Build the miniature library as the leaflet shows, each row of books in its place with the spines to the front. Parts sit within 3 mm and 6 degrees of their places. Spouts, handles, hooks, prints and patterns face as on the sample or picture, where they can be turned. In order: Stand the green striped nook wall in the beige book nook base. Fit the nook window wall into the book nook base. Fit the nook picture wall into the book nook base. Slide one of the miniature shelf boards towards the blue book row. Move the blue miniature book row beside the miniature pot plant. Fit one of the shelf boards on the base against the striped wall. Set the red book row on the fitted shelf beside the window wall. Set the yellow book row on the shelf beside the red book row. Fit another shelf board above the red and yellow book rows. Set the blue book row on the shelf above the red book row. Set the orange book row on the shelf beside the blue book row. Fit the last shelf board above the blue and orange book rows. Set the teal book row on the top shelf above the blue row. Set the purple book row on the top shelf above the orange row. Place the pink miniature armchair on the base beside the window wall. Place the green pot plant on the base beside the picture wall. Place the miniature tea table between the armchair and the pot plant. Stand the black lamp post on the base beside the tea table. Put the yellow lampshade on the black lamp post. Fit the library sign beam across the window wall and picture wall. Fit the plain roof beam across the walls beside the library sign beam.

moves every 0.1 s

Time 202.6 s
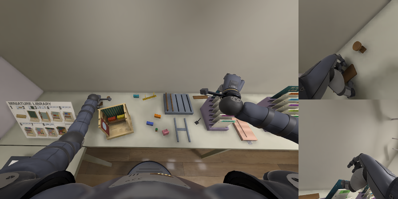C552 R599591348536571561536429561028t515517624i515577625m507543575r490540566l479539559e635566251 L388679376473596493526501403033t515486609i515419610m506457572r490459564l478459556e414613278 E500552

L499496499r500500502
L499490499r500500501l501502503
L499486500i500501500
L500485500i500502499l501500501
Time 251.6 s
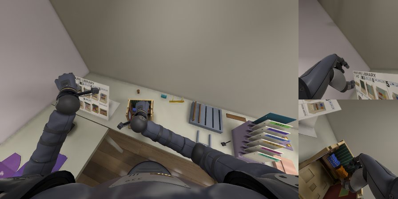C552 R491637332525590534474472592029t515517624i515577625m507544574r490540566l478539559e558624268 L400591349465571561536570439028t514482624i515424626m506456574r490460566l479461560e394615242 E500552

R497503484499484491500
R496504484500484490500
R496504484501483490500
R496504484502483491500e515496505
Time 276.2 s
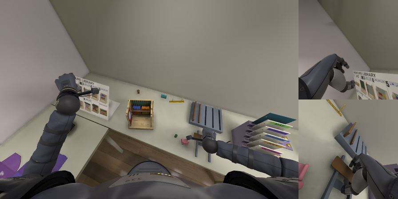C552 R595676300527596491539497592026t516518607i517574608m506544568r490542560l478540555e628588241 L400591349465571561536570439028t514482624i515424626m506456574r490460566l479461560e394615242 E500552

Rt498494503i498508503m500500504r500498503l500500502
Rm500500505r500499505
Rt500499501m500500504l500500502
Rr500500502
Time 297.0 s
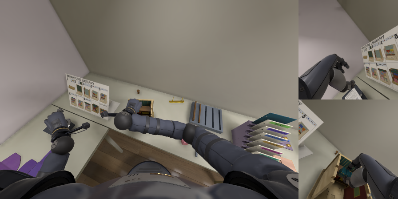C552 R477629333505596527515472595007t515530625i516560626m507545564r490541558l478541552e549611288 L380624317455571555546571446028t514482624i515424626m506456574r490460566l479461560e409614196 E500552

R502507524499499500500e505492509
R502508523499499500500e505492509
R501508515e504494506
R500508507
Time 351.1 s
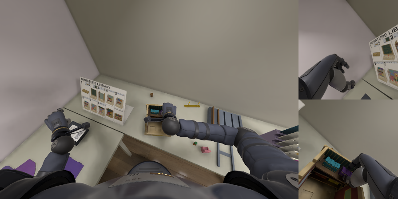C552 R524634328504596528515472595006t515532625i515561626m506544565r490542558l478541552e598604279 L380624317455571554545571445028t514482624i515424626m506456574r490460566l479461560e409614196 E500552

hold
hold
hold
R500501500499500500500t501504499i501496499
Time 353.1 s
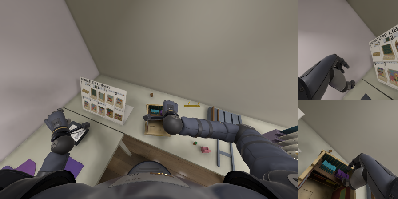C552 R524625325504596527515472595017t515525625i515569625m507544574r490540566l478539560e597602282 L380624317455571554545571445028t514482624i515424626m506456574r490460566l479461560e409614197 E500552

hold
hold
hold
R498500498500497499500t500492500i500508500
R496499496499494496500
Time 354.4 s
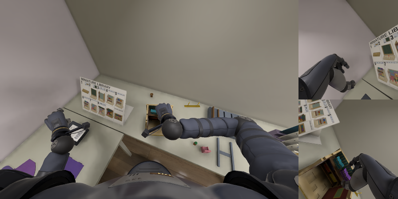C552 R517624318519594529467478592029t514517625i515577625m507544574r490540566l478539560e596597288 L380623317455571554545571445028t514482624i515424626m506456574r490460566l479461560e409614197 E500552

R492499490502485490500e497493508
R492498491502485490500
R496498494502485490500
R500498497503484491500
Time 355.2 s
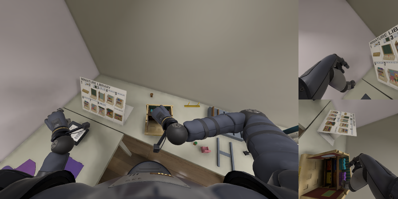C552 R516625317528583549425487565029t514517625i515577625m507544574r490540566l478539560e601588291 L380623317455571554545571445028t514482624i515424626m506456574r490460566l479461560e409614197 E500552

R500512502506485492500e510491498
R499512501506485492500e508492499
R499512500507485493500e508494497
R499513499507485493500e508495496
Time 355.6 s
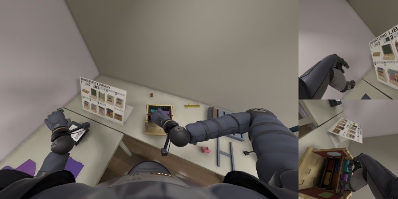C552 R516630317525574562411491545029t514517625i515577625m507544574r490540566l478539560e605585290 L380623317455571554545571445028t514482624i515424626m506456574r490460566l479461560e409614197 E500552

R498512498508485493500e507496497
R497512498508485494500
R498513499508485495500
R498513499508485495500
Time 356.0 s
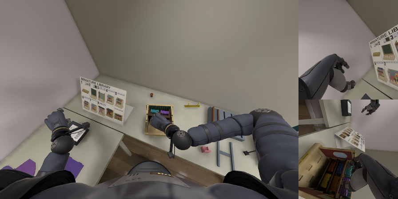C552 R514635317516564575403496523029t514517625i515577625m507544574r490540566l478539560e607584288 L380623317455571554545571445028t514482624i515424626m506456574r490460566l479461560e409614197 E500552

R498513499507487496500
R498511499505490497500
R498508499504494498500
R498504499502496499500
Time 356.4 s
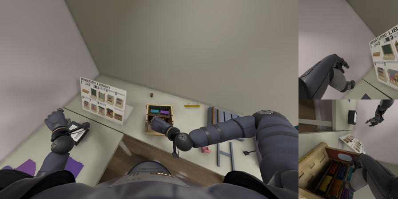C552 R513639317507556582400500508029t514517625i515577625m507544574r490540566l478539560e609584287 L380623317455571554545571445028t514482624i515424626m506456574r490460566l479461560e409614197 E500552

R499502500
hold
hold
hold
R500499504
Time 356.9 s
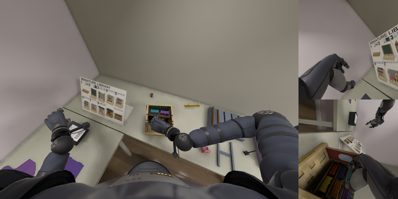C552 R513640317505556583400500506029t514517625i515577625m507544574r490540566l478539560e609584287 L380623317455571554545571445028t514482624i515424626m506456574r490460566l479461560e409614197 E500552

R501499508
R501500508501500500500
R501500506e500497502
R500500505e499496504
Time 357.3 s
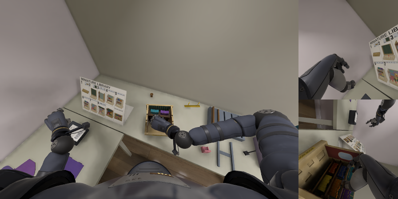C552 R513639320505556583400500506029t514517625i515577625m507544574r490540566l478539560e609582287 L380623317455571554545571445028t514482624i515424626m506456574r490460566l479461560e409614197 E500552

R500500506
R500500506
R500500505
R501500504
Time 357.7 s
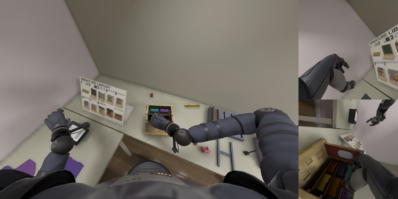C552 R513639323505555583400500507029t514517625i515577625m507544574r490540566l478539560e609581288 L380623317455571554545571445028t514482624i515424626m506456574r490460566l479461560e409614197 E500552

R501500504
hold
hold
hold
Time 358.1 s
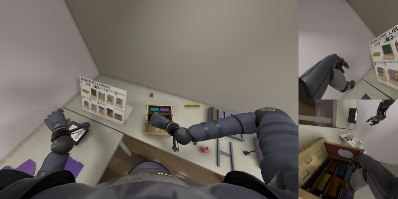C552 R513639324505556583400500506029t514517625i515577625m507544574r490540566l478539560e609581288 L380623317455571554545571445028t514482624i515424626m506456574r490460566l479461560e409614197 E500552

R501498491
R503496483
R504496483
R503497489
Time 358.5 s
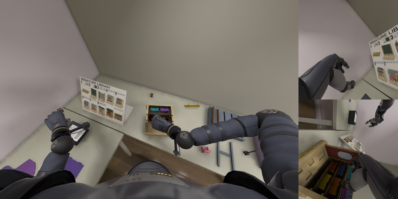C552 R514638319505556583400500507029t514517625i515577625m507544574r490540566l478539560e611582286 L380623317455571554545571445028t514482624i515424626m506456574r490460566l479461560e409614197 E500552

R501499495
hold
hold
hold
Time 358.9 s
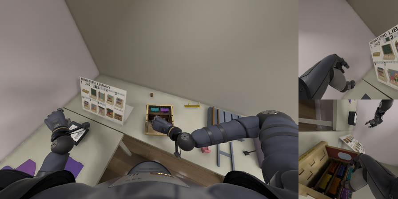C552 R515638317505555583400500506029t514517625i515577625m507544574r490540566l478539560e611582286 L380623317455571554545570445028t514482624i515424626m506456574r490460566l479461560e409614196 E500552

R500497500498503501500t500502500
R501494501496507501500t501507499i501495500m500500499r500500499l500500499
R501491502494510501500t500502500i500498500m500500501r499500500l501500500e493498508
R502489503492513502500t500505499i500496499m500499500e492497510
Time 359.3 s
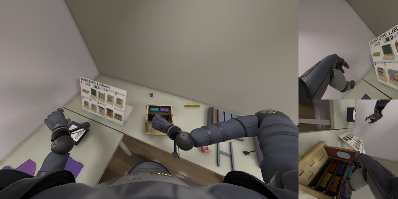C552 R515636318512560579401499515023t515521624i515574625m507544574r490540565l479539559e609582287 L380623317455571554545571445028t514482624i515424626m506456574r490460566l479461560e409614197 E500552

R502487503491515503500t500498500i500501500m500500501r500500501
R502486503491515503500i500501500
R503487503491515503500
R502487504491516504500
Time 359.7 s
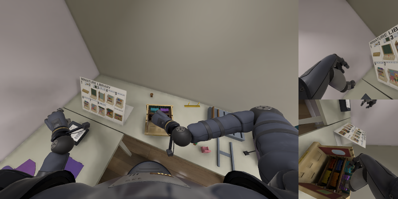C552 R517631318525571566407498537025t515520624i515574625m507544574r490540566l479539560e606582291 L380623317455571554545571445028t514482624i515424626m506456574r490460566l479461560e409614197 E500552

R502487504491516505500
R502487505491515505500
R502487506492515506500
R502487506493516506500e492498508
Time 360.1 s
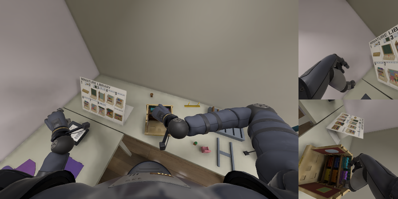C552 R518626320532581549418498558025t515519624i515575625m507544574r490540566l479539560e602582293 L380623317455571554545571445028t514482624i515424626m506456574r490460566l479461560e409614197 E500552

R501488507493516506500
R500488508493516507500
R499489509494516508500
R499491510494515508500
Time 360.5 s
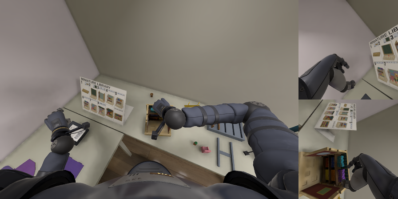C552 R518621323533589532435497576025t515519624i515575625m507544574r490540566l479539560e599582296 L380623317455571554545571445028t514482624i515424626m506456574r490460566l479461560e409614197 E500552

R498493511494515508500
R497494512495516508500
R497496513496516508500
R496498513496515509500e493503502
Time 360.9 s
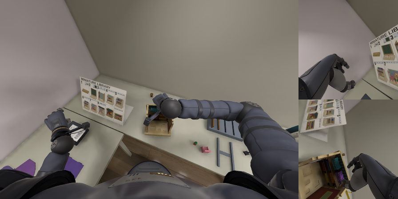C552 R517618327528594518455496589025t515519624i515575625m507544574r490540566l479539560e595584297 L380623317455571554545571445028t514482624i515424626m506456574r490460566l479461560e409614197 E500552

R497500513497515510500e495504501
R499501513498515510500
R500503512498516509500
R500505511498516509500
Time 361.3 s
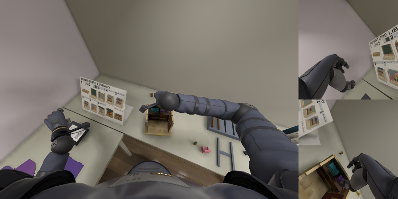C552 R516619332516598508477495597025t515519624i515575625m507544574r490540566l479539560e593587297 L380623317455571554545571445028t514482624i515424626m506456574r490460566l479461560e409614197 E500552

R501507511499515510500
R503508510500515510500
R504507507500513508500
R503505505500510506500
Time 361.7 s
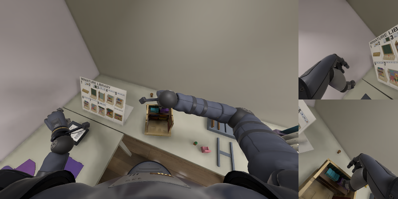C552 R516622336504600505499495600025t515519624i515575625m507544574r490540566l479539560e593591295 L380623317455571554545571445028t514482624i515424626m506456574r490460566l479461560e409614197 E500552

R501504503500506504500
R500502502501503502500
hold
R500500500500501500500
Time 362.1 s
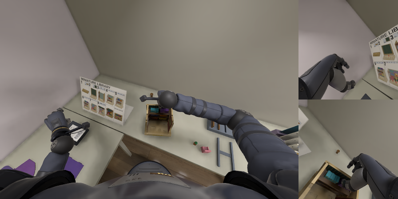C552 R516623337501600505506495600025t515519624i515575625m507544574r490540566l479539560e593593293 L380623317455571554545571445028t514482624i515424626m506456574r490460566l479461560e409614197 E500552

hold
hold
R501509499
R501517498e504503495
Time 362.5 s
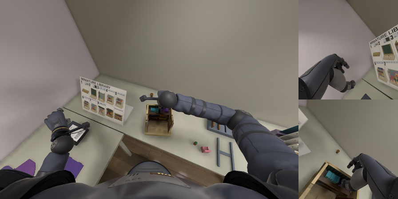C552 R516625337501600505506495600025t515519624i515575625m507544574r490540566l479539560e592593293 L380623317455571554545571445028t514482624i515424626m506456574r490460566l479461560e409614197 E500552

R501517495
R500511494
R499506493
R499502494
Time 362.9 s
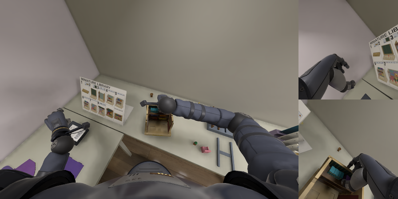C552 R516630335501600505506495600025t515519624i515575625m507544574r490540566l479539560e593595291 L380623317455571554545571445028t514482624i515424626m506456574r490460566l479461560e409614197 E500552

hold
hold
hold
R500495502i500499500
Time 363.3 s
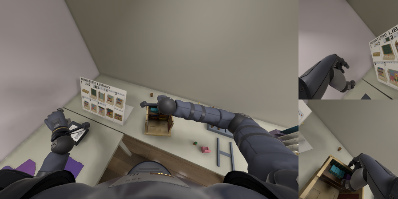C552 R516630334501600505506495600025t515519624i515575625m507544574r490540566l479539560e593595291 L380623317455571554545571445028t514482624i515424626m506456574r490460566l479461560e409614196 E500552

R500490504
R500486503
R500486501
R500488500
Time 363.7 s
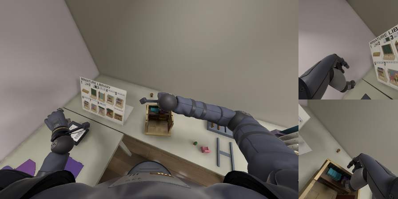C552 R516624335501600505506495600025t515519624i515574625m507544574r490540566l479539560e593594293 L380623317455571554545571445028t514482624i515424626m506456574r490460566l479461560e409614197 E500552

R501493500
R501497500
hold
hold
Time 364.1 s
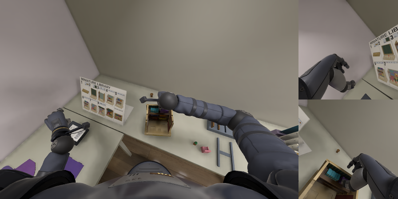C552 R516623335501600505506495600025t515519624i515574625m507544574r490540566l479539560e593593293 L380623317455571554545571445028t514482624i515424626m506456574r490460566l479461560e409614197 E500552

R504498500500496501500t500504500i500497500
R508497499501492501500t500505500i500496500
R514495497502488500500i500496500
R518494496502484500500t500504500i500496500
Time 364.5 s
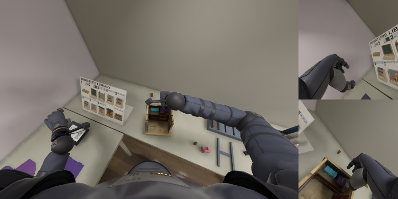C552 R521622335499600507493493599018t515524624i515570625m507544574r490540566l479539560e599591290 L380623317455571554545571445028t514482624i515424626m506456574r490460566l479461560e409614196 E500552

R520493496502482501500t500504500i500496500
R521494496502481502500t500501500i500499500e539479476
R522496495502481502500t500505499i500495499m500500498r500500498l500501499e538477473
R522497495502481501500t500501500i500499500m499500500r499500500l500501500e534477472
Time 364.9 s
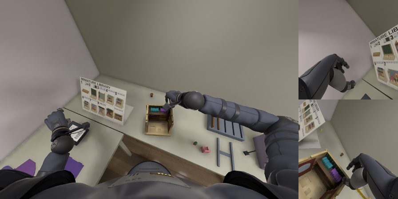C552 R530619333495599509465490593012t515528624i515566625m507544573r490540565l479539559e615583280 L380623317455571554545571445028t514482624i515424626m506456574r490460566l479461560e409614197 E500552

R522499494502481501500t500505499i500496499m500500499r500500499l500500499
R521500493501481502500t500499500i500501500m500500501r500500501l500500501
R521502493501481502500t500504499i500496499m500500499r500500499l500500499
R521504493501481502500t500499500i500501500m500500501r500500501l500500501
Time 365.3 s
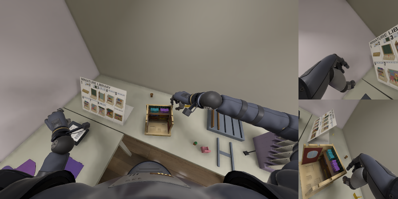C552 R539620330491599509441487579009t515530623i516564624m506544573r490540565l479539559e627573268 L380624317455571554545571445028t514482624i515424626m506456574r490460566l479461560e409614197 E500552

R520506492501481502500t500504500i500497500m500500499r500500499l500500499
R520507492501481502500t500504500i500497500m500500497r500500497l501500497
R519508492501481502500t500504499i500496499l501500497
R518510492501481502500t500495501i500503501m500500502r500500502l500500502
